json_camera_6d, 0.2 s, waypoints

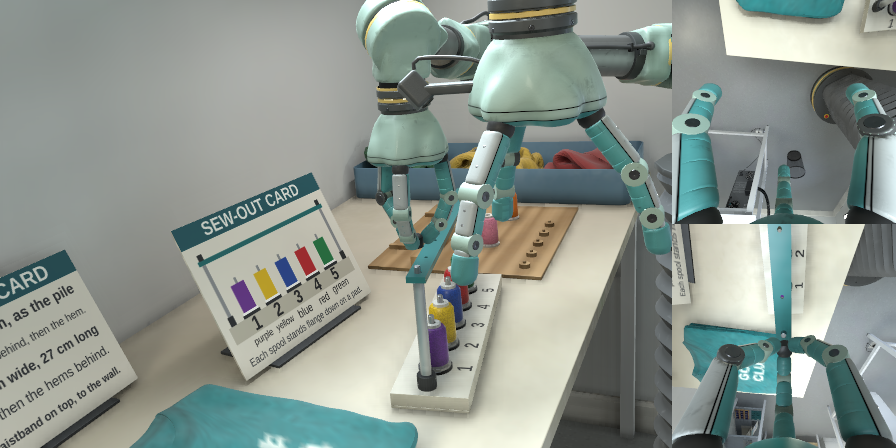R 95 12 865, 11 95 29, 64 15 -75, 12, tips 0 -13 146, 12 7 146, -13 8 146. L 155 8 550, 11 95 29, -12 -28 95, 142, tips 0 82 147, 71 -41 147, -71 -41 147. Camera 506, -11 -95 -29
{"right": {"position": [0.095, 0.012, 0.865], "rotation": [0.760, -0.270, 0.592, 0.641, 0.154, -0.752], "gripper": 0.012, "thumb": [0.000, -0.013, 0.146], "index": [0.012, 0.007, 0.146], "middle": [-0.013, 0.008, 0.146]}, "left": {"position": [0.155, 0.008, 0.550], "rotation": [-0.986, 0.145, -0.087, -0.125, -0.279, 0.952], "gripper": 0.142, "thumb": [0.000, 0.082, 0.147], "index": [0.071, -0.041, 0.147], "middle": [-0.071, -0.041, 0.147]}}

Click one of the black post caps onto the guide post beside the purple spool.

{"right": {"position": [0.096, 0.026, 0.870], "rotation": [0.759, -0.268, 0.593, 0.642, 0.155, -0.751], "gripper": 0.000, "thumb": [0.000, 0.002, 0.138], "index": [-0.006, -0.002, 0.136], "middle": [0.006, -0.004, 0.134]}, "left": {"position": [0.155, 0.008, 0.550], "rotation": [-0.984, 0.149, -0.099, -0.138, -0.276, 0.951], "gripper": 0.142, "thumb": [0.000, 0.082, 0.147], "index": [0.071, -0.041, 0.147], "middle": [-0.071, -0.041, 0.147]}}
